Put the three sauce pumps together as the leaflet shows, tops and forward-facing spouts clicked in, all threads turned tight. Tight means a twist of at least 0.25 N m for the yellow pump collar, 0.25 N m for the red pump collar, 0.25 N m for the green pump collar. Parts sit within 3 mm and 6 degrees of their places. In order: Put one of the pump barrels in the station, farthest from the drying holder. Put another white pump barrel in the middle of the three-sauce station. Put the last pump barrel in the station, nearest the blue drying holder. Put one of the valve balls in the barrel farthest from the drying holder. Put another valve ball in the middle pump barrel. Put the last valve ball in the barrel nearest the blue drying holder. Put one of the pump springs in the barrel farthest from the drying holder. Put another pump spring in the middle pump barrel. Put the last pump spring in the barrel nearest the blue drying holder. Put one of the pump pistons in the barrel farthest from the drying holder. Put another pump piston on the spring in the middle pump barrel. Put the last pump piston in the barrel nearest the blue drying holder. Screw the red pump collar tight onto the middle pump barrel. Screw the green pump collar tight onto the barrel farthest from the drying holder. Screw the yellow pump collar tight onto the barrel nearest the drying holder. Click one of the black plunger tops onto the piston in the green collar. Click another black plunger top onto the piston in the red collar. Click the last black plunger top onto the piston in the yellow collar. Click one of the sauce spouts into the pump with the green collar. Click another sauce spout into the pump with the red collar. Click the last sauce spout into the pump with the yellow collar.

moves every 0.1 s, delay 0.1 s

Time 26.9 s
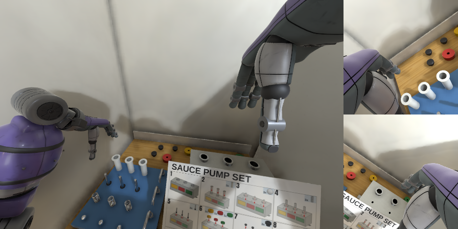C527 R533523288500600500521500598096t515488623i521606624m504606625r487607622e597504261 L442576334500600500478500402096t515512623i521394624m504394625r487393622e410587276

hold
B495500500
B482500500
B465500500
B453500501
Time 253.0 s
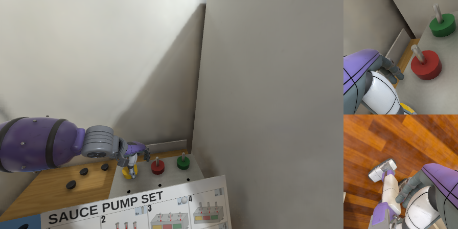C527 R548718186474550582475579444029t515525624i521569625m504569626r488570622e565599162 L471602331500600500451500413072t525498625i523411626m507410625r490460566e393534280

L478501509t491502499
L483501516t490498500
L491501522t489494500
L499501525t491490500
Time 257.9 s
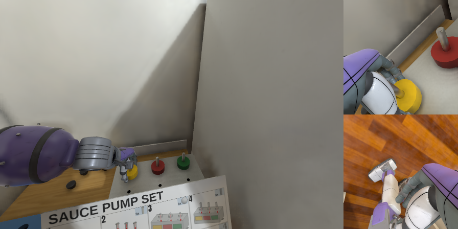C527 R548718186474551582475579444029t515525624i521569625m504569626r488570622e565599161 L463604327500600500492500400054t515488624i523418626m507419625r490460566e392536278

Lt500496500i500501500m500499500
Lt500499500m500501500
Lt501492499i500505499m500505499r500500499
Lt501483497i500510499m500510498r500500497
Lt502478495i499513498m500512497
Lt502479496r500500497
L501500500t502477495i499514498m500513497r500500497
L501500500500502500500
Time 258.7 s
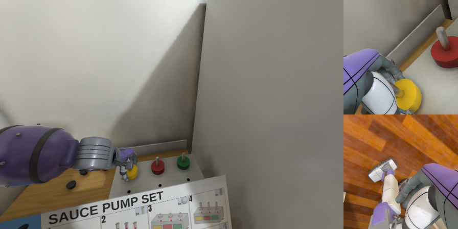C527 R548718186474551582475579444029t515525624i521569625m504569626r488570622e565599161 L463604327500600499492499400049t515484624i524420625m506420625r490460563e392536278

L501500500500510500500m500512498r500500497
L501500500500518500500
L500500500500523499500r500499497
L501500500500525499500
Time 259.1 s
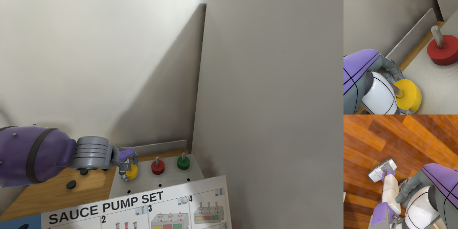C527 R548718186474551582475579444029t515525624i521569625m504569626r488570622e565599162 L463604327499600500480499402048t515484624i524420625m506421625r490460559e390536276

L501500499500525500500e493497490
L502500499500525500500t498477495r500499498
L502500498500525500500e497504492
L501500499500493500500t494477495r500499499e500501502
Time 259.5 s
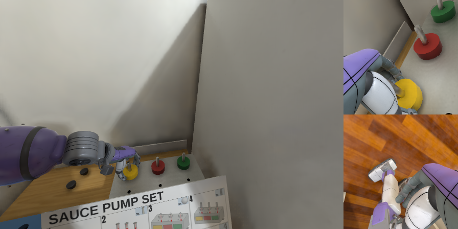C527 R548718186474551582475579444029t515525624i521569625m504569626r488570622e565599161 L463604327499600500448499415048t520484624i523420625m505422625r490458557e387536271

L500500500
Lt493477495r500499500
hold
hold
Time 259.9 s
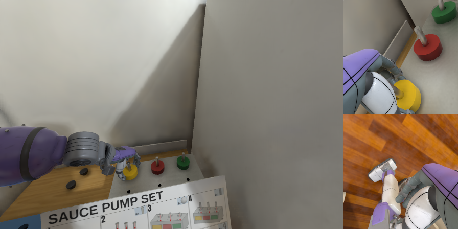C527 R548718186474550582475579444029t515525624i521569625m504569626r488570622e565599162 L463604327499600500453500412048t516484624i525421625m506421625r490457556e387536272

L499500501500505500500
L499500501500509500500
L498500500500511500500
L499501500500511500500
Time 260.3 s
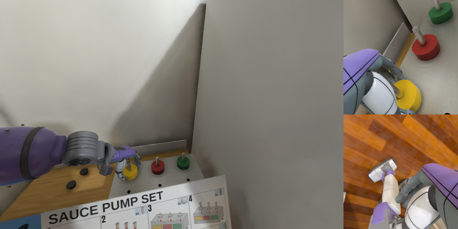C527 R548718186474551582475579444029t515525624i521569625m504569626r488570622e565599162 L463604327500600500448500414048t517484624i524421625m506421625r490457556e387536271

L499501500500508500500
hold
Lt490477495
hold
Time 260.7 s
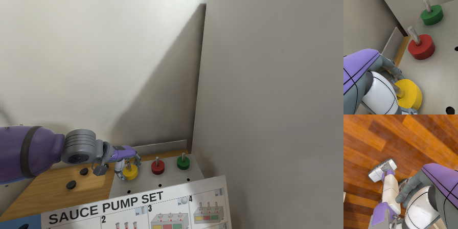C527 R548718186474551582475579444029t515525624i521569625m504569626r488570622e565599162 L463604328500600500441500420048t520484624i524420625m505422625r490457556e386537270

Lt494483497i499510499m501508498
L500500500t497494500i500503500m501503500
Lt500501500i500499500m500499500
L500499499t500501500i500499500
L500498499t500501500i500498500m500498500
L500494499t500502500i500498500m500498500
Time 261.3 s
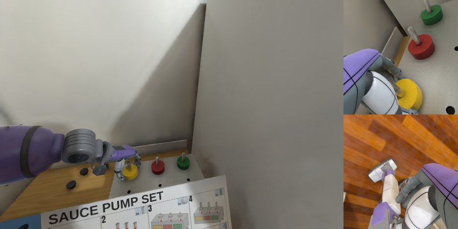C527 R548718186474551582475579444029t515525624i521569625m504569626r488570622e565599162 L462604327500600500440500420052t521486625i524418625m505420626r490457556e386537270

L500489500t499506500i500495500m500495500r500501501
L498482502t497510500i500491500m501490499r500501505
L493478504500501500500t496508500i500494500m501492500r500503506
L482483511501502501500t496505500i500498500m501496500r500502507
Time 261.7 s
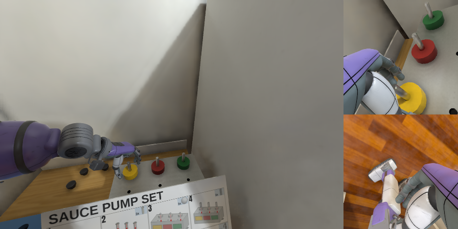C527 R548718186474551582475579444029t515525624i521569625m504569626r488570622e565599162 L462598328500600500439500420066t519493625i524411626m505412625r490458559e385536269

L471491518501504502500r500501505
L463501523502505502500
L458507527502506503500t499500500r500500502
L457511527502506503500
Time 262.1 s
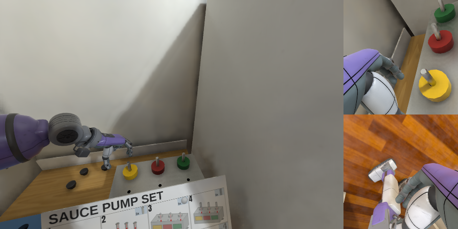C527 R548718186474551582475579444029t515525624i521569625m504569626r488570622e565599162 L450596336498600502435500424071t516496625i524410625m506410626r490460565e383537264

L457513526503505503500
L457515526503505503500
L457517526503506503500
L460520525503506503500
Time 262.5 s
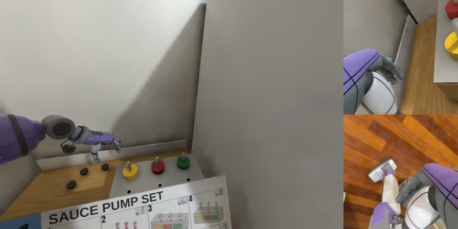C527 R548718186474551582475579444029t515525624i521569625m504569626r488570622e565599162 L432601347494600506429500429071t515496625i524410626m506410626r490460566e383538264

L462524523503505503500
L469527519502504503500
L477528515502503502500
L486527509
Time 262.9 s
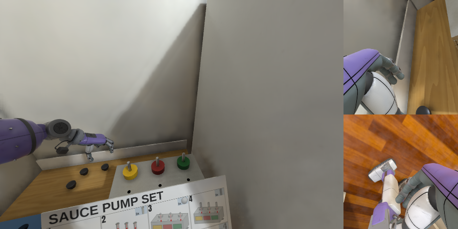C527 R548718186474551582475579444029t515525624i521569625m504569626r488570622e565599162 L418611357491599509425500434071t515496625i524410626m506410626r490460566e386540269

L492523504e505504509
L497517501
L499510501
hold
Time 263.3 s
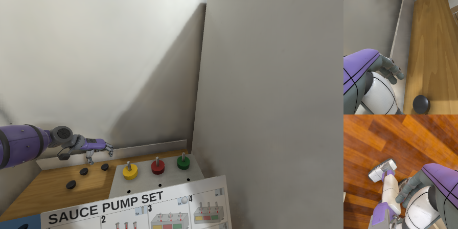C527 R548718186474551582475579444029t515525624i521569625m504569626r488570622e565599161 L415620359491599510424500435071t515496625i524410626m506410626r490460566e388542273

L500501500
hold
hold
L500504500t500498500i500502500m500503500
L500509500t500493500i500508500m500508500
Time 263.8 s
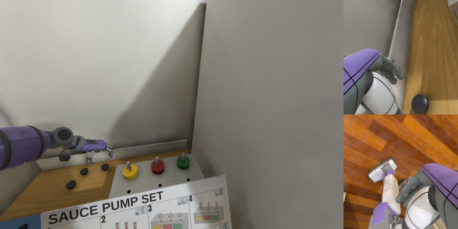C527 R548718186474551582475579444029t515525624i521569625m504569626r488570622e565599161 L415621359491599510424500435071t515496625i524410626m506410626r490460566e388542274

L500513500t500489500i500511500m500511500
L501515501t500498500i500501500m500501500
L501516501t500489499i499505500m500505499r500500498
L500516500t500498500i500503500m501503500r500500501
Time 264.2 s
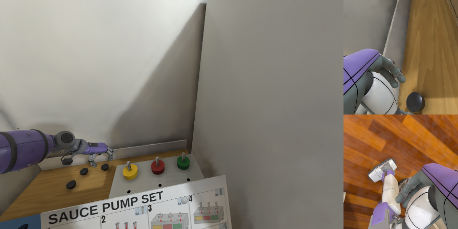C527 R548718186474551582475579444029t515525624i521569625m504569626r488570622e565599161 L415626359491599510424500435056t515489625i524418626m506418626r490460566e389544275

L500516500t500497500r500500501
L500515500t500493499i500504499m500504499r500500501
L500513500t500499500i500501500m500501500
L500509500t500501500
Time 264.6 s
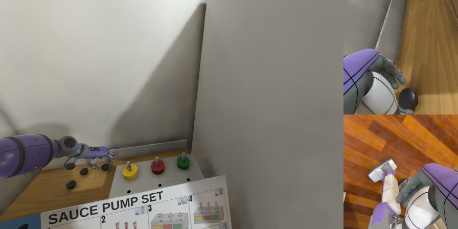C527 R548718186474551582475579444029t515525624i521569625m504569626r488570622e565599161 L415633359491599510424500435043t515481624i524423625m506423625r490460566e391547277

L500505500
Lm500499500
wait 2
Lt500495500i500505500m500505500
hold
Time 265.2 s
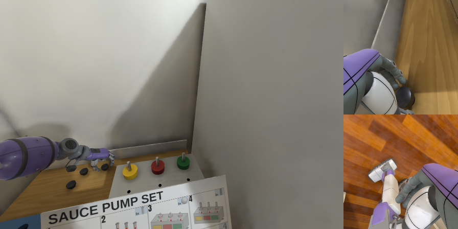C527 R548718186474551582475579444029t515525624i521569625m504569626r488570622e565599161 L415634359491599510424500435047t515484624i524422626m506422625r490460566e391549278

Lt500495500i500506500m500505500
Lt500496500i500506500m500505500
Lt500496500i500506500m500505500
Lt500496500i500506500m500505500
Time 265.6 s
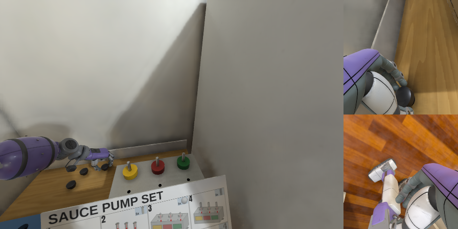C527 R548718186474551582475579444029t515525624i521569625m504569626r488570622e565599161 L415634359491599510424500435035t515479624i524429626m506428625r490460566e391549278

Lt500501500i500501500m500505500
Lt500496499i499503499m500502499
Lt501486497i499507498m500505498r500500498
Lt502477494i499510497m499507497r500500497
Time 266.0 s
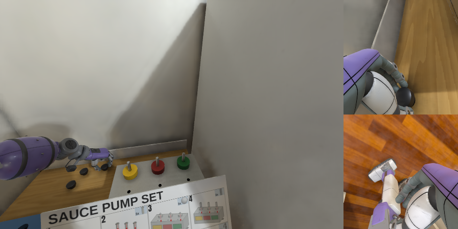C527 R548718186474551582475579444029t515525624i521569625m504569626r488570622e565599161 L415634359491599510424500435032t515479625i524432626m506433626r490460566e391549278

L500497500t502475493i499512497m499509496r500500497
L500492500m499511496r500500497
L501483500r500500497
L504473499r500500497e494485493
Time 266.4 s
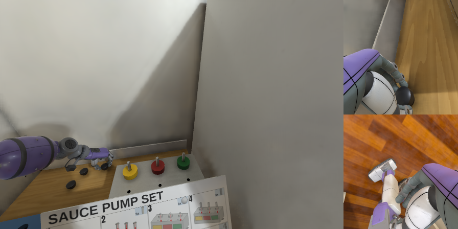C527 R548718186474551582475579444029t515525624i521569625m504569626r488570622e565599161 L415633359491599510424500435028t515476624i524433625m506432625r490460563e391548277

L511464498r500500497e493481491
L521459496500501500500e493480490
L529460494i498512496r500499497
L537462493
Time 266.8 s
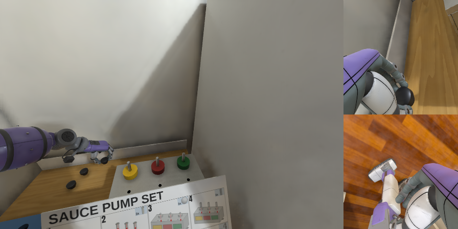C527 R548718186474550582475579444029t515525624i521569625m504569626r488570622e565599162 L419620358491599511424500435028t515476624i524433626m506433625r490460559e388541274

L542467492
L545472491i498512497r500499499
L547475491
L549477491
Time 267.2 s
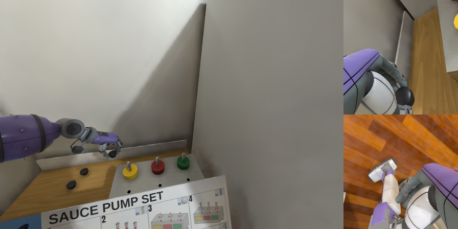C527 R548718186474550582475579444029t515525624i521569625m504569626r488570622e565599162 L436606354491599511423500436028t515476624i524433625m506433625r490459557e388536272

L549479491r500499499
L550481490
L550481490
L551481490
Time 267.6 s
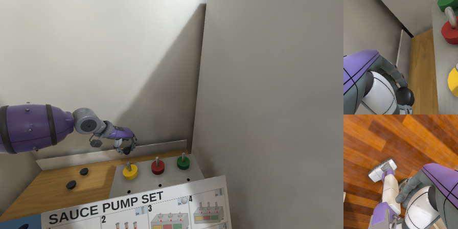C527 R548718186474551582475579444029t515525624i521569625m504569626r488570622e565599162 L456597350491599511424500436028t515476624i524433626m506433625r490457556e391533278

L550482491
L551482490e525483523
L551481490e528481523
L551480490e530481522
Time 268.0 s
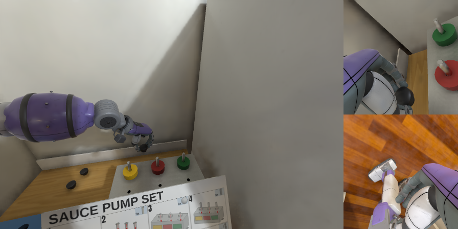C527 R548718186474551582475579444029t515525624i521569625m504569626r488570622e565599162 L477589345491599511424500436028t515476624i524433626m506433625r490457555e400527286

L550481490e532483521
L550482490e535483520
L546484491
L543484492
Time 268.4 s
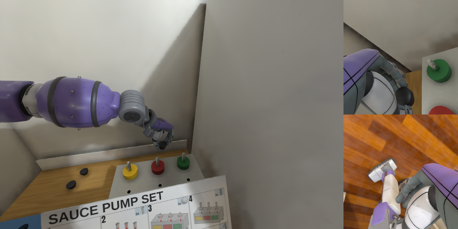C527 R548718186474551582475579444029t515525624i521569625m504569626r488570622e565599161 L498581341491599510424500436028t515476624i524433626m506433625r490457555e414519295

L535486493
L529489494
L522492496
L513495498
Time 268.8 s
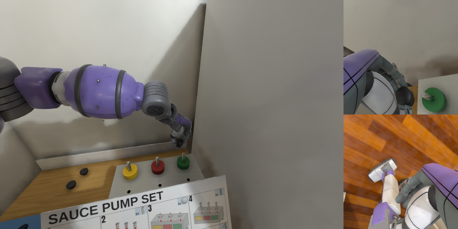C527 R548718186474551582475579444029t515525624i521569625m504569626r488570622e565599161 L513575337491599510423500436028t515476624i524433626m506433625r490457555e426515300

L507497498
hold
hold
hold
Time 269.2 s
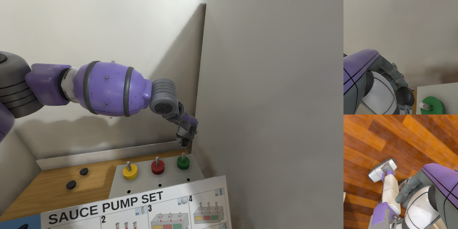C527 R548718186474551582475579444029t515525624i521569625m504569626r488570622e565599161 L517574336491599510423500436028t515476624i524433626m506433625r490457555e430514301

L500503501e501499500
L500508501e502501501
L500515502501500499500e501505502
L500520502
L500520501
